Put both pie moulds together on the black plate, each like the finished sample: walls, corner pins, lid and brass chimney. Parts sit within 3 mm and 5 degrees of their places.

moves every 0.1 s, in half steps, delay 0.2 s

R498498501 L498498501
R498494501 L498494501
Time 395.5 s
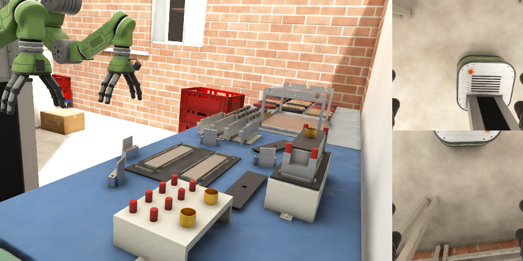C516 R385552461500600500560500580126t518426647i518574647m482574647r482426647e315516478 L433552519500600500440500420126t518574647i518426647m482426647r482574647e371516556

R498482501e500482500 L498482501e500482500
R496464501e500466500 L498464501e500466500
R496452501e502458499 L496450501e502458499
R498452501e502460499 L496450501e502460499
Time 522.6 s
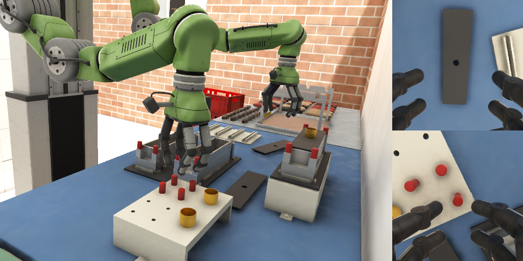C516 R495558389500600500441500581030t518477646i518523646m482522646r482478646e428515423 L574548501500600500431500572071t519544646i518456647m482457647r482544646e498490514

R498514501t500505500i500495500m500495500r500505500
R498526501499502498500t500510500i500490500m500490500r500511500e493502504
R498526501t500511500i500489500m500489500
R497522499t500503499i500495498m500494498r500506498
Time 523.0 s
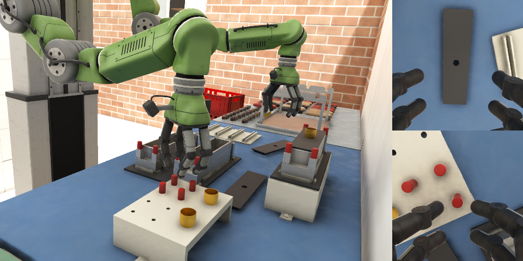C516 R495561390500600500441500581025t518480646i518520646m482520646r482480646e428515423 L574548501500600500431500572071t519544646i518456647m482457647r482544646e498489514

R497514499t500501500i500499500m500499500r500501500
Rt500502500i500498500m500498500r500502500
Rt500508498i500490497m500491497r500509497
Rt500512495i500483493m500483493r500517493
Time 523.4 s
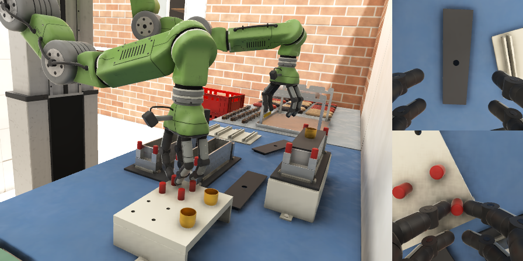C516 R495565389500600499442501581012t518486646i518514646m482512646r482488646e427516423 L574548501500600500431500572071t519544646i518456647m482457647r482544646e498489514

Rt500513494i500481491m500483492r500517492
Rt500513494i500481491
hold
Ri500481492
R498494501
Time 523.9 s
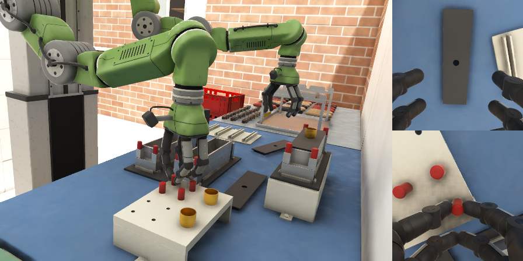C516 R495565389500600499442501581008t518489646i518512646m482506644r482495644e427516423 L574548501500600500431500572071t519544646i518456647m482457647r482544646e498489514

R498474501
R497448499
R497428502
R500422509
R515436535501498502500
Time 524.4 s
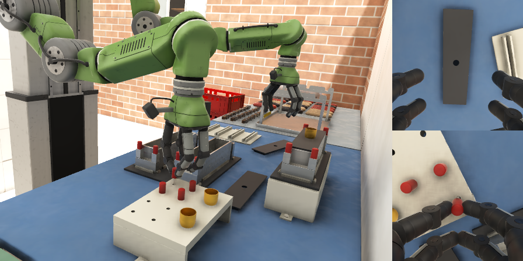C516 R495559389501600499442501581007t518489646i518512646m482506644r482495644e427514423 L574548501500600500431500572071t519544646i518456647m482457647r482544646e498489514

R530456566501496502500
R542470589500496500500
R548482601502496499500e526468529 Le502502499
R550490608503494501500
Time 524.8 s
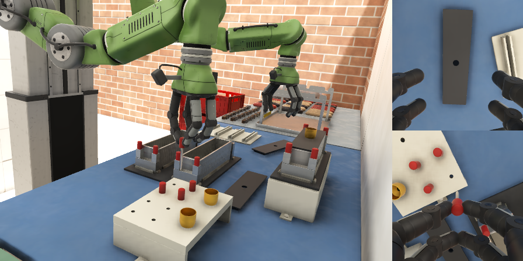C516 R498547395500600499441501581007t518489646i518512646m482506644r482495644e430507425 L574548501500600500431500572071t519544646i518456647m482457647r482544646e498489514

R551492609502494499500
R550494607502494499500
R550492607502494499500
R550494605502496499500
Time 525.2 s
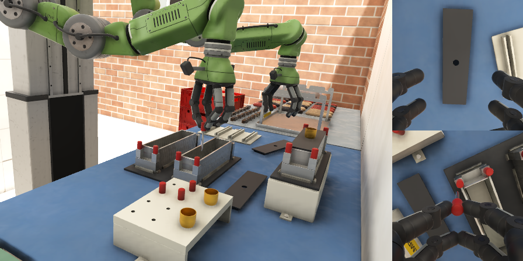C516 R510543420500600499438501578007t518489646i518512646m482506644r482495644e436501431 L574548502500600500431500572071t519544646i518456647m482457647r482544646e498489514

R551494607502496499500
R550494607502494499500
R549498606502494499500
R544510593501494497500
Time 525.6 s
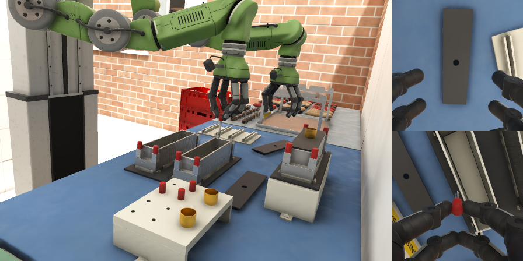C516 R522542444499600499435500576007t518489646i518512646m482506644r482495644e447496440 L574548501500600500431500572071t519544646i518456647m482457647r482544646e498489514

R536522576e539494536 Le504496500
R521534545
R506538515
R497526499
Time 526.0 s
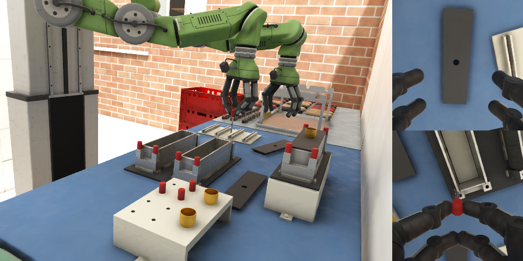C516 R532544464499600499432500573007t518489646i518512646m482506644r482495644e457491449 L574548502501600500431501572071t519544646i518456647m482457647r482544646e497489514

hold
R496500498502498499500
R497498499
hold
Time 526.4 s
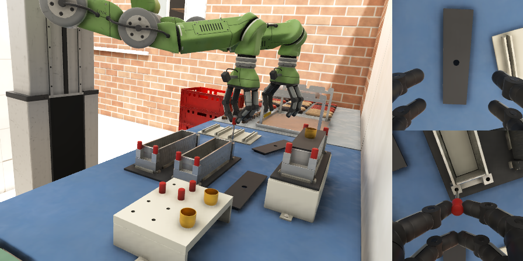C516 R534550467500600499432500573007t518489646i518512646m482506644r482495644e458493450 L574548501500600500431500572071t519544646i518456647m482457647r482544646e497489514

hold
R496502498500502500500
R496506498
R496510498499502498500
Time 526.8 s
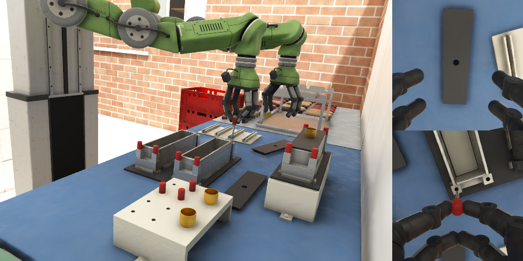C516 R534550467500600500431500572007t518489646i518512646m482506644r482495644e458493450 L574548502500600500431500572071t519544646i518456647m482457647r482544646e497489514

R496516498
R497526499
R497532499
R497534499
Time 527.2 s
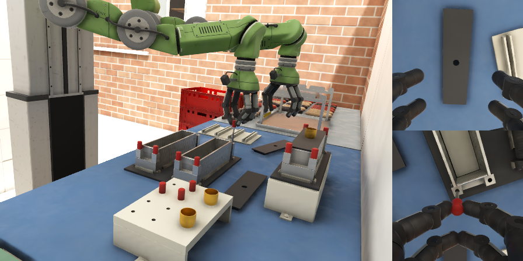C516 R534553466500600500432501573007t518489646i518512646m482506644r482495644e458495450 L574548501500600500431500572071t519544646i518456647m482457647r482544646e497489514

R497534499
R497528499
R497522499
R497516499
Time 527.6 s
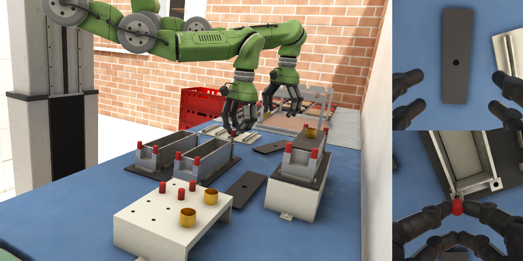C516 R534561466500600499432500573007t518489646i518512646m482506644r482495644e458497450 L574548502500600500431500572071t519544646i518456647m482457647r482544646e497489514

R495510499
R496504500
hold
hold
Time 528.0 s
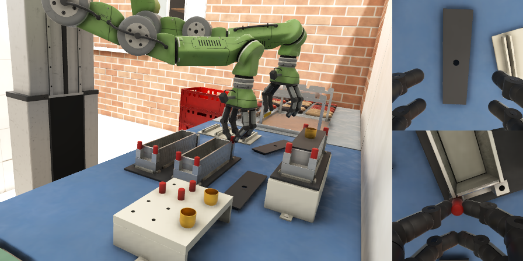C516 R534565466500600500432500573007t518489646i518512646m482506644r482495644e458498450 L574548502500600500431500572071t519544646i518456647m482457647r482544646e497489514

R497500499t500510496i500485493m500490495r500510495
R497498499t500503499i500495498m500497499r500503499
Rt500499500i500501500m500501500r500499500
Rt500499500i500501500m500501500r500499500
Rt500498500i500502500m500502500r500498500
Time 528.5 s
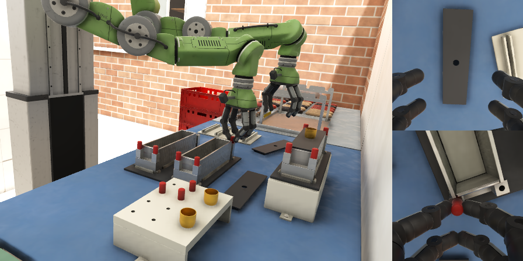C516 R534564466500600499432501573009t518488646i518512646m482506644r482494644e458498450 L574548501500600500431500572071t519544646i518456647m482457647r482544646e498489514

R497494499t500498500i500502500m500502500r500498500
R497474499t500494500i500506500m500507501r500493501
R494454494t500492500i500508500m500512501r500488501
R487448473500496500500m500511501r500488501
R478454448500492500500m500508501r500492501
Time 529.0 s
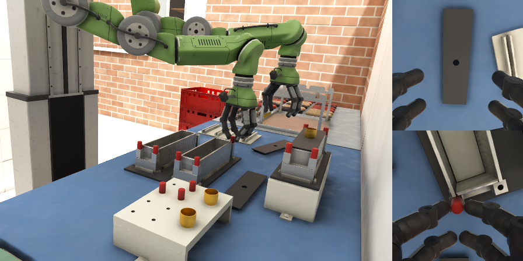C516 R534562467500600500432501573016t518484646i518516646m482510644r482490645e458497450 L574548502500600500431500572071t519544646i518456647m482457647r482544646e497489514

R464466417501488502500r500495501
R458478393501486502500m500503501
R454490383501484502500
R453496382499482503500
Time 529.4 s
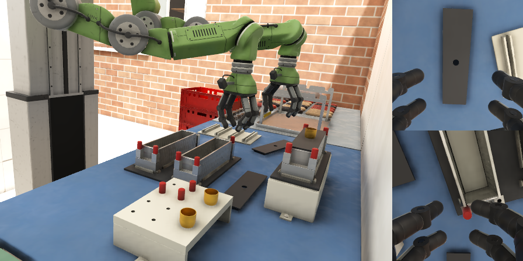C516 R530553456501600500428501570029t518478646i518522646m482521646r482479646e452498445 L574548502500600500431500572071t519544646i518456647m482457647r482544646e497489514

R453496384498482501500
R453496384498484501500
R453496384498484501500
R454496383498484501500
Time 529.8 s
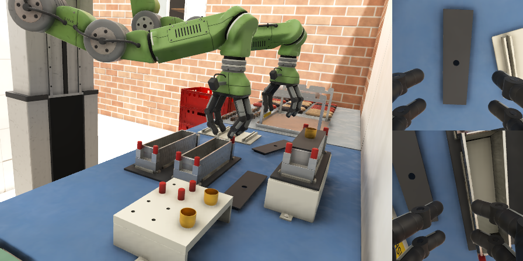C516 R521551434501600501421500561029t518478646i518522646m482522646r482478646e443503435 L574548501500600500431500572071t519544646i518456647m482457647r482544646e498489514

R454498383499484503500
R454502386499484503500
R456510394498484501500
R462522409497486499500
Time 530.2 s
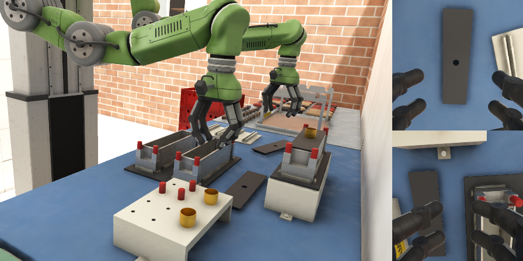C516 R512551409501600501414500551029t518478646i518522646m482522646r482478646e438505426 L574548502500600500431500572071t519544646i518456647m482457647r482544646e498489514

R476532442
R488538475498498501500
R496524493
hold
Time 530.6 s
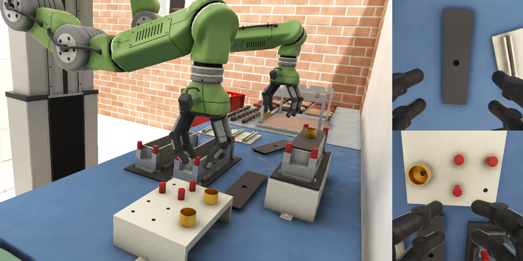C516 R503555386500600501409500541029t518478646i518522646m482522646r482478646e435508419 L574548501500600500431500572071t519544646i518456647m482457647r482544646e498489514

hold
hold
R495514503t500502500i500498500m500498500r500502500
R496528505499498498500t500508500i500493500m500492500r500508500
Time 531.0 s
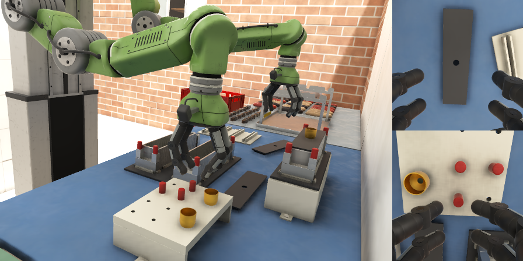C516 R503559385500600500409500541029t518478646i518522646m482522646r482478646e434509419 L574548501500600500431500572071t519544646i518456647m482457647r482544646e497489514

R497528502t500511500i500489500m500489500r500511500
R498522501t500502499i500496499m500496499r500504499
R498512501t500507497i500489496m500489496r500510496
Rt500503500i500497500m500497500r500503500
